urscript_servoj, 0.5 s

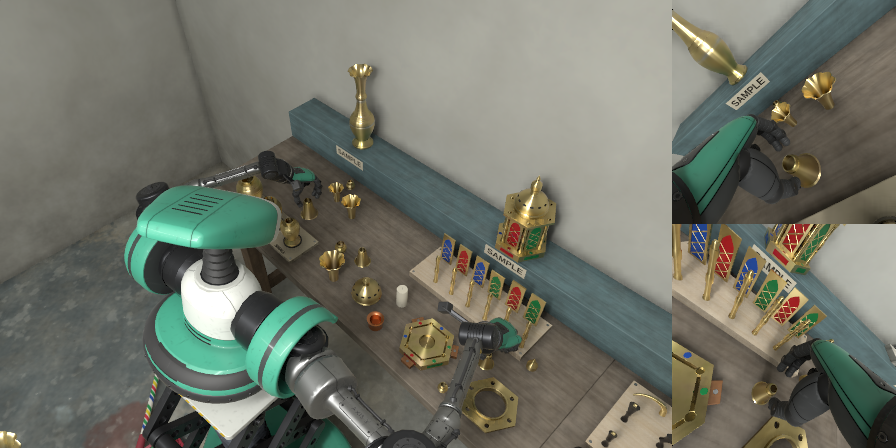R joints 83 107 -82 121 71 -46 31, 436 -460 68, 0 0 -100, 99 -14 0, 38, tips 15 20 124, 24 73 125, 6 74 125, -10 40 66, -21 39 60. L joints 56 61 -45 113 52 -70 35, 557 244 66, 1 0 -100, -99 14 -1, 47, tips 15 -16 124, 24 -78 125, 6 -78 125, -10 -40 66, -21 -39 60. Torso joints 189. Base. Camera -245 -652 1208, 49 48 -73, 65 -76 -7
servoj([1.4482, 1.8738, -1.4272, 2.1094, 1.2465, -0.8039, 0.5414]) # right
rq_move(153) # right
set_thumb([0.015, 0.020, 0.124]) # right
set_index([0.024, 0.073, 0.125]) # right
set_middle([0.006, 0.074, 0.125]) # right
set_ring([-0.010, 0.040, 0.066]) # right
set_little([-0.021, 0.039, 0.060]) # right
servoj([0.9847, 1.0715, -0.7820, 1.9654, 0.9150, -1.2169, 0.6119]) # left
rq_move(131) # left
set_thumb([0.015, -0.016, 0.124]) # left
set_index([0.024, -0.078, 0.125]) # left
set_middle([0.006, -0.078, 0.125]) # left
set_ring([-0.010, -0.040, 0.066]) # left
set_little([-0.021, -0.039, 0.060]) # left
set_torso([0.189])
set_base([0.000, 0.000, 0.0000])

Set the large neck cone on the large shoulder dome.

rq_move(151) # right
set_middle([0.006, 0.073, 0.125]) # right
servoj([0.9519, 1.0684, -0.7953, 1.9557, 0.8842, -1.1783, 0.6190]) # left
rq_move(175) # left
set_thumb([0.015, -0.024, 0.124]) # left
set_index([0.024, -0.070, 0.125]) # left
set_middle([0.006, -0.068, 0.125]) # left
set_ring([-0.010, -0.040, 0.067]) # left
set_base([0.000, 0.000, 0.0001])
